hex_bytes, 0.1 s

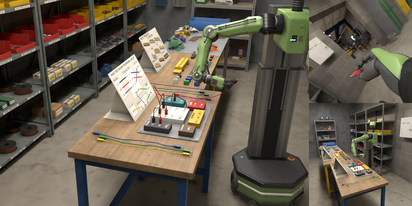R 495 738 2045, 97 14 18, 19 -4 -98, 0, tips 11 38 124, 26 55 126, 6 45 63, -10 44 56. Base. Camera 1676, 0 40 92, 100 -1 0

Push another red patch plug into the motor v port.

8558CE86A8747FE829FFF800800800803814805800800800800800800800800800
